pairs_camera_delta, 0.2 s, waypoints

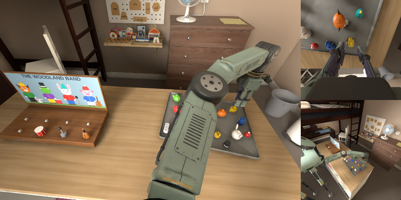R 438 0 715, 0 74 67, 11 -67 74, 37. Base. Head 5 42. Camera 1354, 0 -74 -67

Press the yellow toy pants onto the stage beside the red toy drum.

position x=+0 y=+0 z=+0 | base forward=+0 left=+0 turn_left=+0.0 | head pan=+0.1 tilt=+0.0
